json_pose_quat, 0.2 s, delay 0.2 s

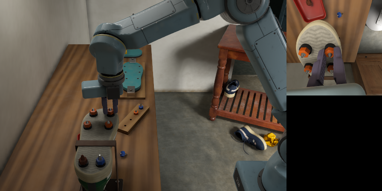R 573 -82 205, 0 0 -100, -98 -21 0, 15. Camera 491 570 681, 0 -83 -55, -100 0 1
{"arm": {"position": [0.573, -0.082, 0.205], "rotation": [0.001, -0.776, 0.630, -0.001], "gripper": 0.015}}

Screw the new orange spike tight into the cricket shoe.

{"arm": {"position": [0.575, -0.075, 0.205], "rotation": [0.001, -0.445, 0.895, -0.001], "gripper": 0.000}}
